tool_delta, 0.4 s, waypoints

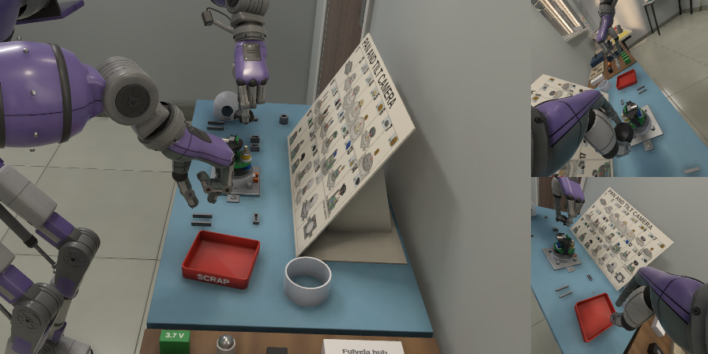R -67 482 667, 0 100 0, 91 0 42, 5, tips 15 32 124, 16 61 125, 7 44 74, -10 40 66. L -16 504 1002, 0 100 0, -17 0 99, 22, tips 15 -22 124, 15 -73 125, 6 -44 66, -10 -41 58. Base. Camera 633, 3 55 83, 100 -6 0

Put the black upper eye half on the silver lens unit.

R500500500500500500499t500500500i500500500m500500499r500500500 L510479498501500535485t501493499i501508498m500500500r500500501
